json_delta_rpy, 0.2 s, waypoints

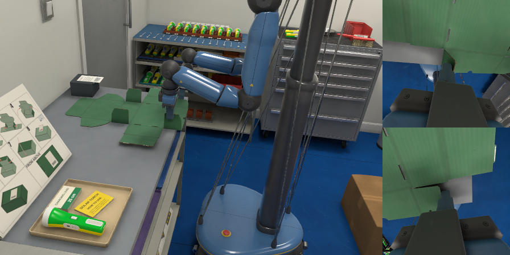R 421 -135 17, 12 1 -99, 10 -99 0, 0. L 394 170 67, 1 -20 -98, 10 -97 20, 0. Base. Camera 59 1460 744, 16 -86 -48, -97 -22 7

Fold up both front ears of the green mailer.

{"right": {"position": {"x": 0.0, "y": 0.7, "z": 0.1}, "rotation": {"roll": 0.1, "pitch": 0.0, "yaw": 0.0}}, "left": {"position": {"x": 2.5, "y": -24.8, "z": -14.3}, "rotation": {"roll": -0.3, "pitch": -0.1, "yaw": 0.0}}, "base": {"forward": 0.1, "left": 0.1, "turn_left": 0.0}}
